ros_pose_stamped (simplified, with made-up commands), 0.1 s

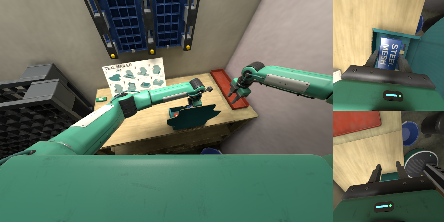R 577 -420 194, 1 0 -100, -98 -19 -1, 45. L 558 -197 118, 3 -17 -98, -98 -17 0, 58. Base. Head 0 57. Camera 126 -4 755, 54 0 -84, 0 -100 0
right_pose: {position: {x: 0.5773, y: -0.4195, z: 0.1941}, orientation: {x: -0.772, y: 0.636, z: -0.003, w: 0.002}}
right_gripper: {position: 0.0446}
left_pose: {position: {x: 0.5575, y: -0.1968, z: 0.1177}, orientation: {x: 0.763, y: -0.640, z: 0.068, w: 0.055}}
left_gripper: {position: 0.0580}
base: {forward: 0.0000, left: 0.0000, turn_left: 0.000}
head: {pan: -0.003, tilt: 0.999}

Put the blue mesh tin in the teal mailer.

right_pose: {position: {x: 0.5774, y: -0.4193, z: 0.1941}, orientation: {x: -0.772, y: 0.636, z: -0.003, w: 0.002}}
left_pose: {position: {x: 0.5582, y: -0.1978, z: 0.0834}, orientation: {x: 0.764, y: -0.639, z: 0.069, w: 0.054}}
left_gripper: {position: 0.0543}
